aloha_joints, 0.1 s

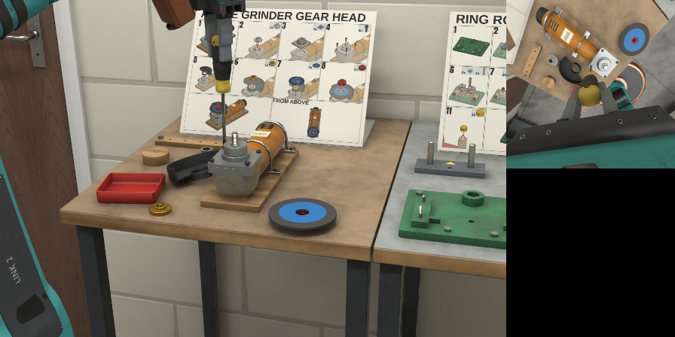R joints 33 -16 99 0 97 -157, 413 -231 263, 0 0 -100, -83 -56 0, 31. Camera -780 -347 532, 92 5 -38, 4 -100 -3
[0.579, -0.277, 1.723, -0.004, 1.693, -2.744, 0.28]

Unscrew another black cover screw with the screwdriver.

[0.580, -0.277, 1.725, -0.005, 1.692, -2.751, 0.20]
